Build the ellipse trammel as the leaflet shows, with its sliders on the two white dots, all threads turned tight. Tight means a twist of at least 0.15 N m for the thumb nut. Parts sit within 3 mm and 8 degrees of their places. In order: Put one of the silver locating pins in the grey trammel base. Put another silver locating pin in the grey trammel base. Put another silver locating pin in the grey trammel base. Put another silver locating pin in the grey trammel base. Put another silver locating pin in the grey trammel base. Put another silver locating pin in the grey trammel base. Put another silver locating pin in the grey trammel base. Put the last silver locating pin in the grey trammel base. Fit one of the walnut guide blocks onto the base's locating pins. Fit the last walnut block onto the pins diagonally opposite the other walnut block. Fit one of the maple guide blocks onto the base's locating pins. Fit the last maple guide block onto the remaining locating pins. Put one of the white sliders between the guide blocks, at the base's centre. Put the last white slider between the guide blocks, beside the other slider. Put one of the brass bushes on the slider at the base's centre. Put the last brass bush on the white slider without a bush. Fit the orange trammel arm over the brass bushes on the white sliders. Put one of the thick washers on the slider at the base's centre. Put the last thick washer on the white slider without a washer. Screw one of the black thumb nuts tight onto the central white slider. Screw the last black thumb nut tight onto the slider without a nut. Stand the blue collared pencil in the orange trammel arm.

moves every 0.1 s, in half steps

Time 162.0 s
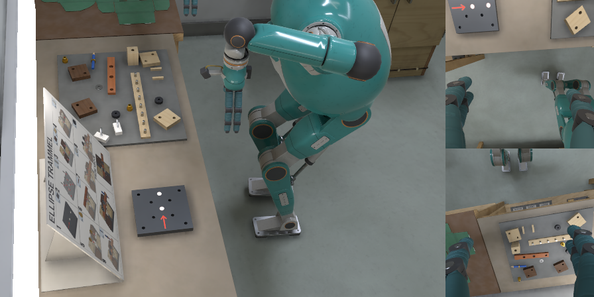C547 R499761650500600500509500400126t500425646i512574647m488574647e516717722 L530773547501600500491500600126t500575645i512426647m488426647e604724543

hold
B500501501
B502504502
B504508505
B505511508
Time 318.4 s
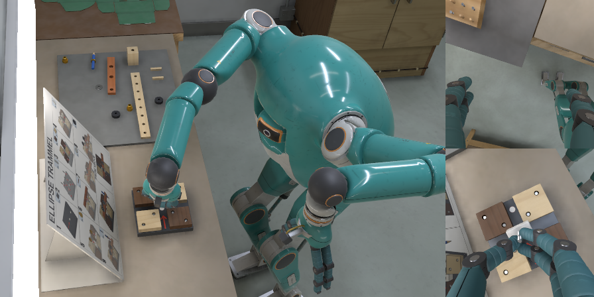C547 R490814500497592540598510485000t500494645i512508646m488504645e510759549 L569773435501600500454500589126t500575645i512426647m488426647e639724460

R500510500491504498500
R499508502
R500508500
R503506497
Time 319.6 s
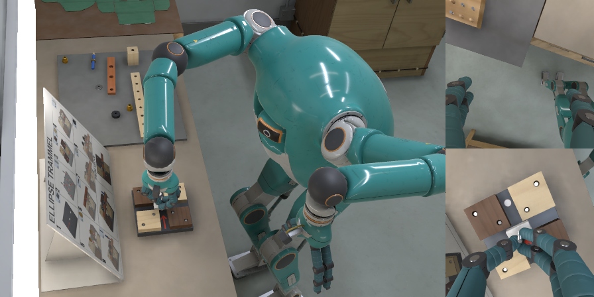C547 R490817501502598517598501482000t500494645i512508646m488504645e490752565 L569773435501600500454500589126t500575645i512426647m488426647e639724460

hold
hold
hold
hold
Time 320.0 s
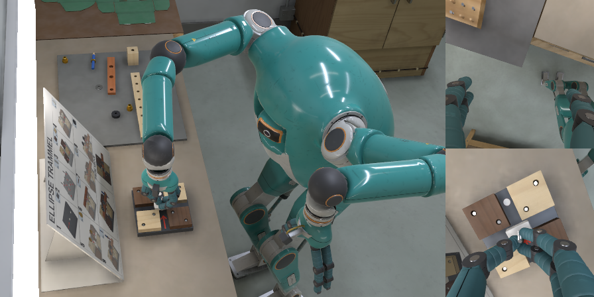C547 R490817500503599515598500482000t500494645i512508646m488504645e489752566 L569773435501600500454500589126t500575645i512426647m488426647e639724460

R499506507491502498500
R498510511483504496500
R498508509487502497500
R499508502t500504498i500493497
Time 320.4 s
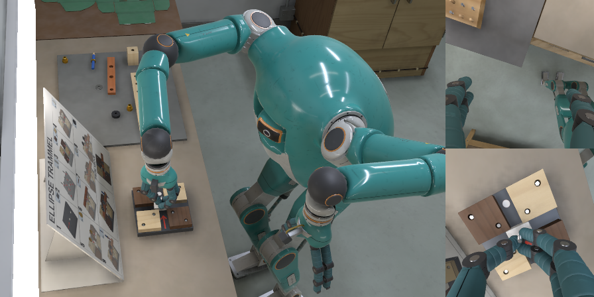C547 R490818502505600507598496481000t500494645i512508646m488504645e484752572 L569773436501600500454500589126t500575645i512426647m488426647e639724460

Rt500501499i500498499m500499500
Rt500499500i500501500m500501500
Rt500498500i500502500m500502500
Rt500497500i500503500m500504500
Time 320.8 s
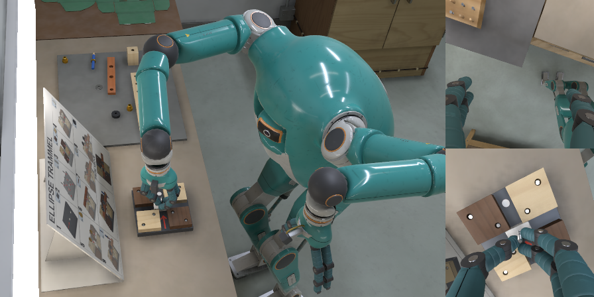C547 R490819502505600507598496481000t500492645i512509647m488505645e484753572 L569773435501600500454500589126t500575645i512426647m488426647e639724460

Rt500496500i500504500m500505500
Rt500492500i500507500m500508501
Ri500505500m500507501
Ri500503500m500506501
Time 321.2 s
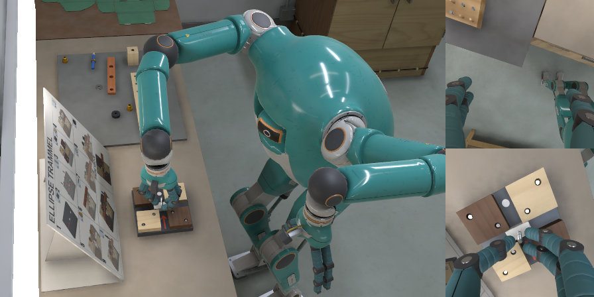C547 R490819502505600507598496481012t500485645i512515646m488512646e484753572 L569773435501600500454500589126t500575645i512426647m488426647e639724460

Rt500498501m500504501
hold
hold
R500482500i500499500
R499464502t500501500
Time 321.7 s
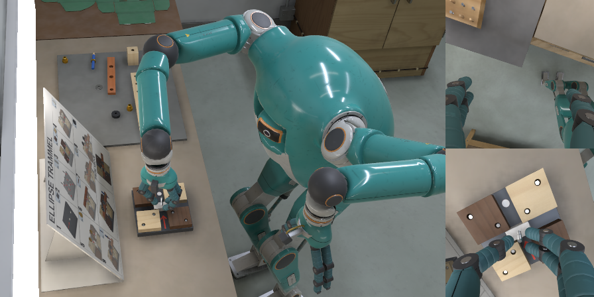C547 R490819502505600507598496481015t500483646i512516646m488515646e484752572 L569773435501600500454500589126t500575645i512426647m488426647e639724460

R492448509499500502500
R483444523
R465452547499500502500e478466547
R447468568499500502500e466472571
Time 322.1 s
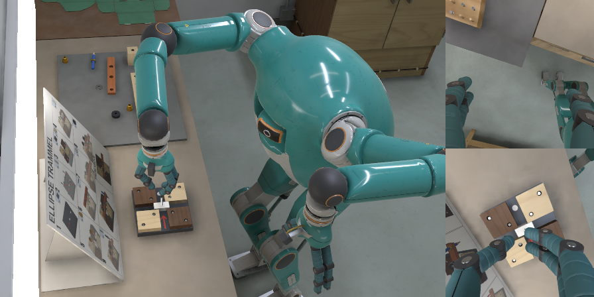C547 R486806507504600506598497481013t500484646i512515646m488515646e481746579 L569773435500600500454500589126t500575645i512426647m488426647e639724460

R438482579499500502500e462482584
R434492583499500502500
R434494583499500502500
R437496583499500502500
